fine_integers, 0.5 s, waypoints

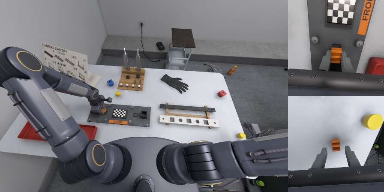R 142 -542 60, 0 -1 -100, 19 -98 1, 44. L 383 289 49, 0 0 -100, -100 9 0, 23. Base. Head 0 58. Camera 41 -1 786, 53 0 -85, 0 -100 0
14237,-54236,6010,31212,2937,-7,4405,38303,28888,4944,21214,-23144,-24,2314,0,0,0,19,10110

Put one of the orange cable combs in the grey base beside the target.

14257,-54236,6007,31216,2940,-11,4405,38139,28868,3076,21107,-23225,-43,1046,4,-5,1,24,10088
